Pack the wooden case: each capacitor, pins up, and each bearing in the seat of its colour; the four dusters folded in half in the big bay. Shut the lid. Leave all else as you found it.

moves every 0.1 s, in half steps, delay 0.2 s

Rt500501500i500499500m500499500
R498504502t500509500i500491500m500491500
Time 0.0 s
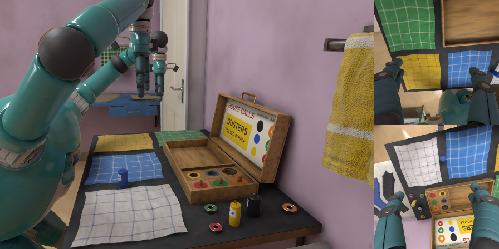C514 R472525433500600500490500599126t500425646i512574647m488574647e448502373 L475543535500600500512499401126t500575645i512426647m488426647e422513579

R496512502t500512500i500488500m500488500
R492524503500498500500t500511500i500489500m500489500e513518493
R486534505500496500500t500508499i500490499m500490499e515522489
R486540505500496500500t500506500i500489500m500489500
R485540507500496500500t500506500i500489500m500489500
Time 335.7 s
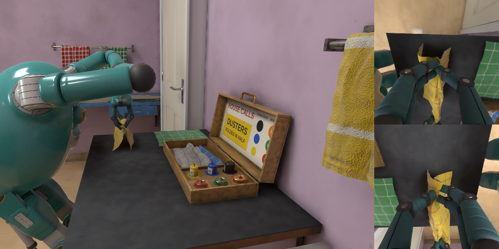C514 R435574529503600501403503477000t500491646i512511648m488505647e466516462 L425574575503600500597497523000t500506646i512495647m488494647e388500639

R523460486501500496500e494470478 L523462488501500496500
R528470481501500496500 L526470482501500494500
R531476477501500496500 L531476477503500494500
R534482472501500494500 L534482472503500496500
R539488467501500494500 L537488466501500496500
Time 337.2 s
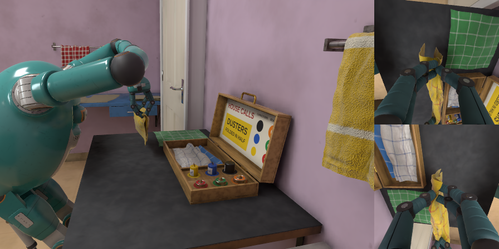C514 R463558507516599504404517477000t500491646i512511648m488505647e461511430 L453558553516599504596484523000t500506646i512495647m488494647e414491616

R543492467501500494500 L543494465501500496500
R543494467501500494500 L543494467501500494500
R545496468 L542496469499500494500e519494463
R545498468501500496500e485498471 L545496468499500494500e520496461
R544498470501500494500 L544498470501500494500
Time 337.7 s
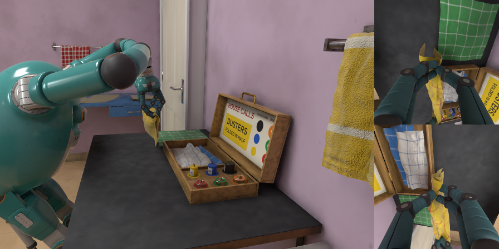C514 R475556498521598505405521477000t500491646i512511648m488505647e457513421 L465556543520598505595480522000t500506646i512495647m488494647e421491606

R546498470501500494500 L546498470501500494500
R548500470501500496500 L546500472501500494500
R548500470501500496500 L548500472
R546500472501500494500 L548500470501500496500
R546500472501502494500 L546500470501500494500
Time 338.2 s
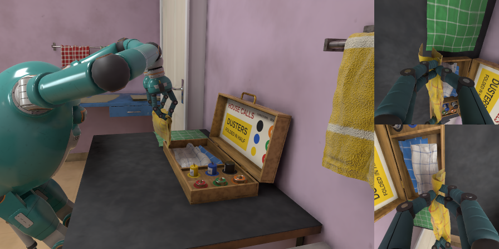C514 R488556490524597506406525477000t500491646i512511648m488505647e454513415 L477556535524597506594475522000t500506646i512495647m488494647e427493595

R546500472501500494500 L546502472501500494500
R548500470501500494500 L548502472501500494500
R548500470 L548500470501500494500
R546498470501500496500 L546498470501500494500
R546498472501500494500 L546500470501500494500
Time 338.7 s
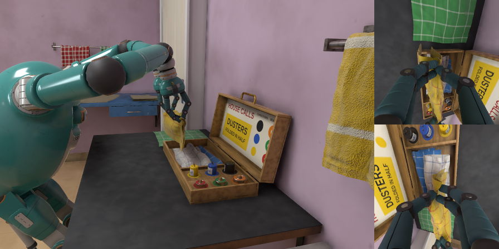C514 R501556482528596507407529478000t500491646i512511648m488505647e453515412 L490556527528596507593471522000t500506646i512495647m488494647e432496583

R546500472501500494500 L546500472501500494500
R541502475501500494500 L541500475
R535500478 L535500478501500496500
R525498484 L525500484
R516498491500500498500 L516500491
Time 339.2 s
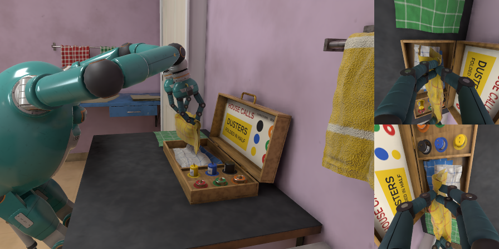C514 R513556474532594508408533478000t500491646i512511648m488505647e452516410 L502556520531595508592468522000t500506646i512495647m488494647e435500571

L509500496500500498500
R502500498
hold
hold
hold
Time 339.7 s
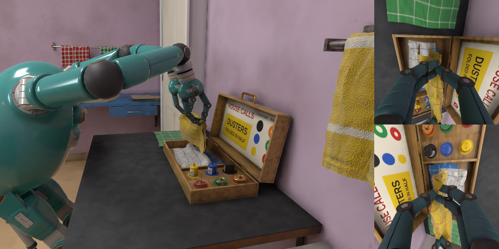C514 R516556472533594508409534478000t500491646i512511648m488505647e452517410 L506556518533594508592466522000t500506646i512495647m488494647e436501568

hold
hold
hold
hold
R506502501 L506500501
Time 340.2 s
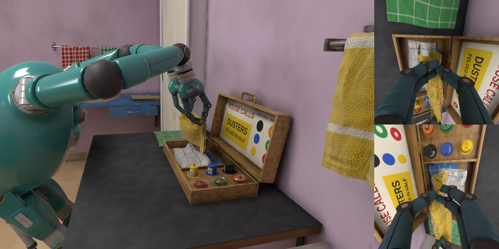C514 R516556472533594508409534478000t500491646i512511648m488505647e452517410 L506556518533594508591466522000t500506646i512495647m488494647e436501568

R513502505502500498500e503494507 L514502503500500498500
R523504506503500496500 L524504504501500496500
R529504506501500496500 L529504506501502496500
R531506508501500496500 L531506506501500496500
R533504506501500494500 L533504508501500494500
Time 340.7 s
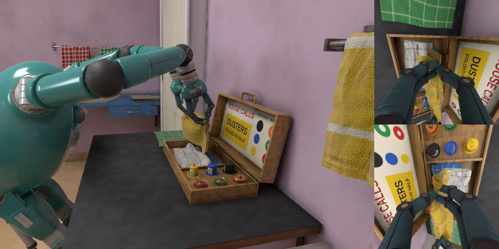C514 R521557473535593509409536478000t500491646i512511648m488504647e453516412 L510557519535593508591464521000t500506646i512495647m488494647e436503566

R533504506501500494500 L533504508501500494500
R533504508501500494500 L533504508501500494500
R533504508 L533506506501500494500
R531506508501500496500 L533506506501500494500
R531508506501500494500 L531508506
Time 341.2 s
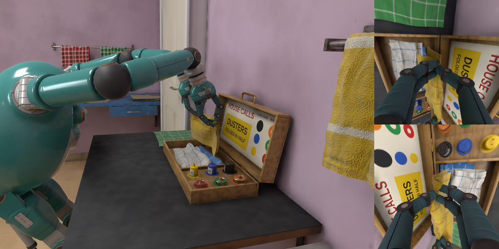C514 R530558475539592510411540479000t500491646i512511648m488504647e457518417 L519558521539592509589460521000t500506646i512495647m488494647e437507561

R528514505 L528512505501500496500
R524520504501500496500 L524520504
R521524506 L523524506501500496500
R518526503 L518526503
R511526504500500498500 L510526502
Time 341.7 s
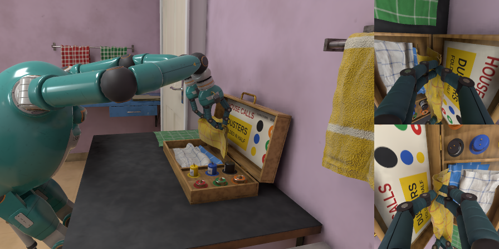C514 R537562477542590510412543479000t500491646i512511648m488504647e459521421 L527562522542590510588457521000t500506646i512495647m488494647e438514555

R498526500 L498524498
R487524495500502502500 L488524498500500502500
R481524494 L480526496
R478524496499500504500 L478526496499500504500
R479526494 L476524496499500504500
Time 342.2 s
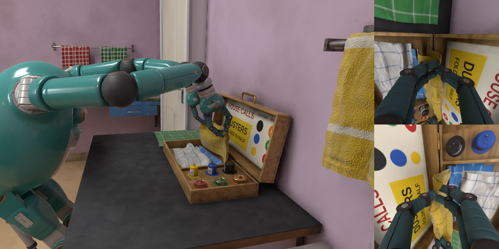C514 R536569477542590510412543480000t500491646i512511648m488504647e459524419 L526569522541590510588457521000t500506646i512495647m488494647e439516558

R479524494499500504500 L476524496499500504500
R476524496499500504500 L476524496499500504500
R476526496499500504500e492500486 L477526494499500504500
R477524494499500504500 L477526494499500504500
R477522494499500504500 L476524496499500504500
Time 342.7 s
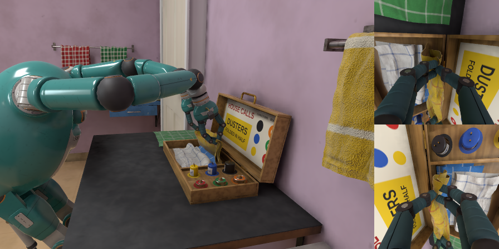C514 R530576475539592509411540479000t500491646i512511648m488504647e457526415 L519576521538592509589460521000t500506646i512495647m488494647e440516563

R475526493499500504500 L474524495499500506500
R477524494499500504500 L474522495
R477522494499500506500 L474522495499500504500
R476522496499500506500 L476522496499500506500
R475522493499500506500 L477522494499500506500
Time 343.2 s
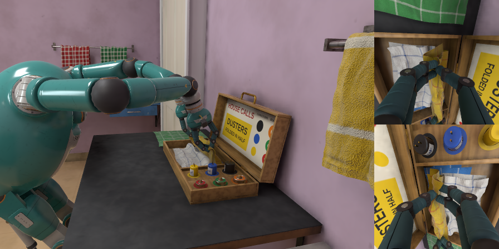C514 R523582474535593509409536479000t500491646i512511648m488504647e455527412 L513582519535593509591464521000t500506646i512495647m488494647e440516566

R475522493 L475522493499500506500
R475522493499500504500 L474522495499500506500
R474522495499500506500 L474522495499500506500
R474520495499500508500 L474520495497500506500
R475520493499500508500 L472520495497500506500
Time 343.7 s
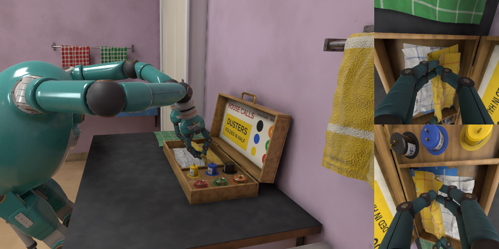C514 R516589472531595508408532478000t500491646i512511648m488504647e453528409 L506589518530595508592469522000t500506646i512495647m488494647e440517568

R477518494499500508500 L477516494499500506500
R481514494499500506500 L481514494499500506500
R487510495 L485510495499500506500e501498496
R492506499500500502500 L490508498
R496502499
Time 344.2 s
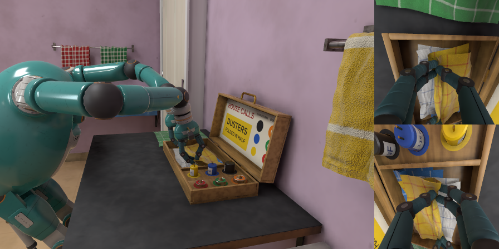C514 R511593471526596507406526478000t500491646i512511648m488504647e452529407 L500593516525597506594474522000t500506646i512495647m488494647e440518570

hold
hold
R498498500 L496496499
R494494499498500502500t500501499i500497498m500501499 L494492499500500502500t500498498i500500498m500500498
R492490499t500492500i500505499m500511500 L494490499t500509499i500490499m500490499
R494490499499500504500t500486500i500511499m500517500 L494492499500500502500t500517499i500484499m500484499
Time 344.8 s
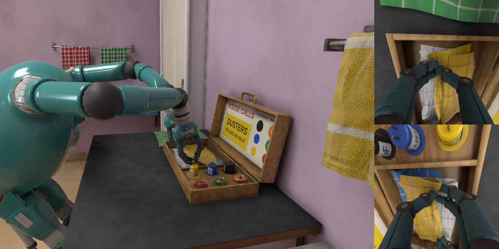C514 R510593470525597506406526478000t500491646i512511648m488504647e452529407 L499593516525597506594474522000t500506646i512495647m488494647e440517570

R494490499t500486500i500512499m500516500 L494492499499500504500t500517500i500484500m500485500
R494490499t500491500i500508500 L494490499
R494490499500500502500m500505500 L494490499
R496490499 L494490499500500502500t500501500
R496490499500500502500 L496490499
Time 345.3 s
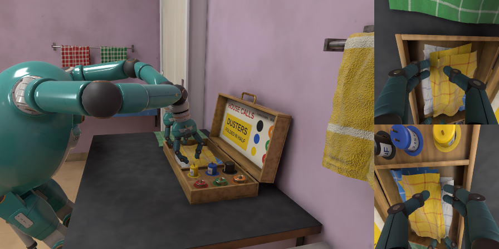C514 R508590470523597506405523478029t500476646i512522647m488522646e451528407 L497590516523597505595477522029t500524645i512478646m488478646e440516570

R494492499e498486500 L496490499
R494492499500500502500e498488500 L496490499500500502500
R494490499 L496488499
R494492497500500502500 L494490499500500502500
R496490499500500502500 L494490497500500502500
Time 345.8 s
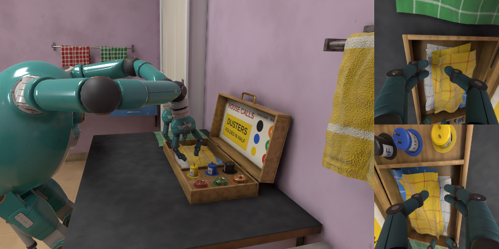C514 R506588470521598505405522478030t500476646i512523647m488523646e451526406 L496588515521598505595478522030t500524645i512477646m488477646e440514571

hold
hold
R500500500
hold
R500498502t500504500i500496500m500497500 L500498502t500496500i500504500m500503500
R500490510500500502500t500505500i500495500m500496500 L500490510500500502500i500505500m500504500
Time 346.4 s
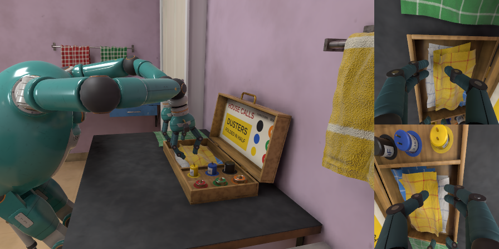C514 R506586470520598505405521478030t500476646i512523647m488523646e451525406 L495586515520598505595479522030t500524645i512477646m488477646e439514571

R502480523t500505500i500495500m500496500 L502480523t500495500m500504500
R503470539499500504500t500505500i500495500m500496500 L503472539499500504500t500496500i500505500m500504500
R501466551499500506500m500496500 L502468553499500506500t500496500i500504500m500504500
R498476563497500506500t500503499i500497499m500498500 L500476565499500506500i500502500m500501500
R497490569497500506500t500508497i500494498m500494498 L499488569499500506500t500492497i500506498m500506498
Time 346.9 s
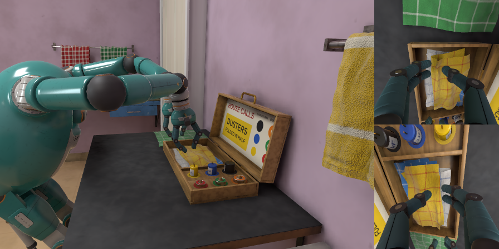C514 R506580477517598505404518478017t500483645i512516647m488517646e455524413 L495580523517598504596482522018t500518645i512483646m488482646e438511577

R498498573499500506500t500501500i500499500m500499500 L496498573499500506500t500498500i500502500m500501500
R496502573499500504500t500504499i500497499m500497499 L496502573499500506500t500494498i500505499m500505499
R496502573499500504500t500497502i500502501m500501501e525498564 L496502573499500506500t500501501i500499501m500499501
R496502573499500506500 L496502573499500506500t500503501i500498501
R496500575t500497501 L496502575
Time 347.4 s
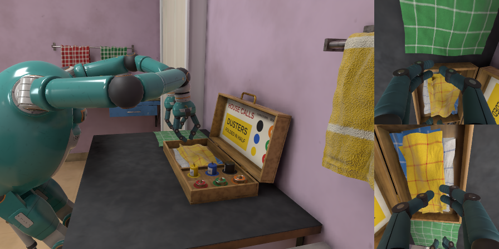C514 R505579497512599503403512478009t500487644i512513646m488514646e463525429 L494579542512599503597488523008t500512644i512488646m488487646e435510593

R494502574499500504500 L496504575499500504500
R495502572499500504500 L496502573499500506500
R496504573499500506500 L496502573499500506500
R496502573 L496502573499500504500
R496502575499500504500 L496502573499500506500
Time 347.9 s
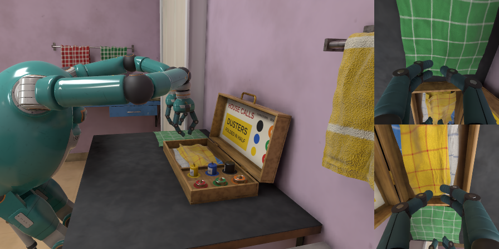C514 R504580517507600502403508477014t500484645i512514646m488515646e467526449 L493580562508600502597492523014t500516645i512485647m488485646e430511606

R496502573499500504500 L496502573499500506500
R496502573499498504500e493496578 L496504573499500504500
R496502573499498504500e489494581 L496504573499500504500e480498529
R496502573499500504500 L496502573499498506500
R496502564499500504500 L498500565
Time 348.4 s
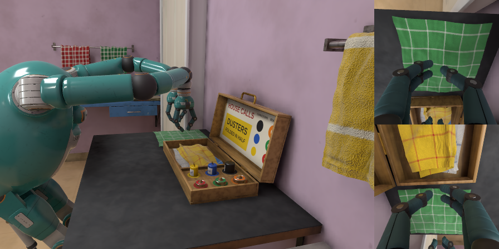C514 R503581537503600501403503477014t500484645i512514646m488515646e466526471 L492581582503600500597497523014t500516645i512485647m488485646e424513616

R496502554 L498502555501500504500
R497502538500500502500 L498502540
R499500524 L498502524
R500500512 L498500512500500500500
hold
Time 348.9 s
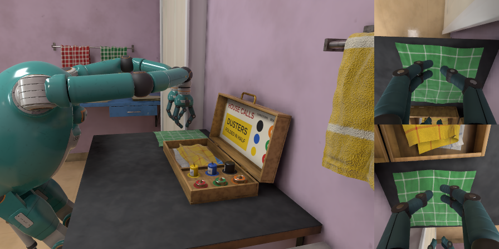C514 R502581550500600500403500477014t500484645i512514646m488515646e461527487 L491581595500600500597500523014t500516645i512485647m488485646e421514620

hold
hold
hold
Rt500490500
Rt500482501
Rt500481501
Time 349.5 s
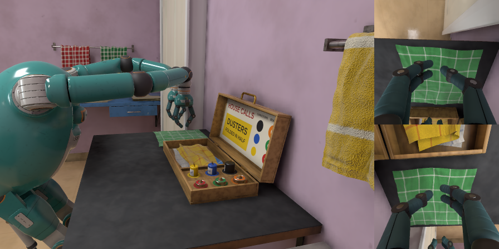C514 R502581550500600500403500477014t500484645i512514646m488515646e461527488 L491581596500600500597500523014t500516645i512485647m488485646e421514620

Rt500481500
Rt500487499
hold
hold
hold
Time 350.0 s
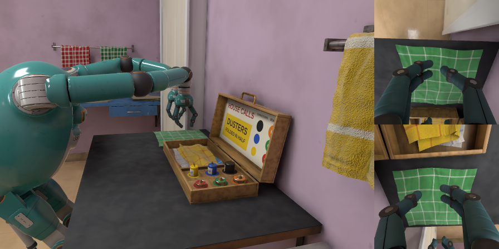C514 R502581550500600500403500477039t500458646i512514646m488515646e461527488 L491581596500600500597500523014t500516645i512485647m488485646e421514620

hold
Lt500518501
Lt500519501
Lt500519501
Lt500516499
hold
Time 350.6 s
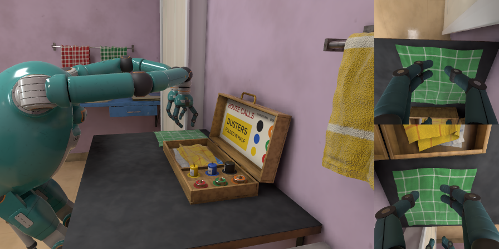C514 R502581550500600500403500477041t500456645i512514646m488515646e461527488 L491581596500600500597500523029t500531646i512485647m488485646e421514620

hold
Lt500502500
hold
hold
R500506500 L500506500
R500512498 L500512498
